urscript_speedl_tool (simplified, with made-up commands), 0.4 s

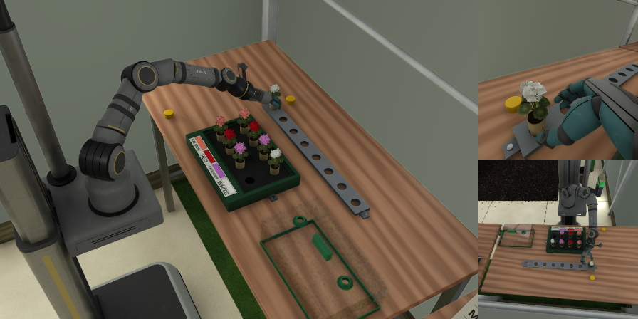R 105 1052 1357, 35 76 55, 85 0 -53, 52, tips 12 7 105, 18 72 106, 3 71 105. Base. Camera 1116, 0 70 71, 100 1 0

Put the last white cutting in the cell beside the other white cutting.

speedl(in_tool([0.006, 0.001, 0.038, 0.00, 0.00, 0.00]), a=5)
rq_move(113)
set_thumb([0.000, 0.010, 0.000])
set_index([0.000, -0.011, 0.000])
set_middle([0.000, -0.012, 0.000])
set_base([0.000, 0.000, 0.000])
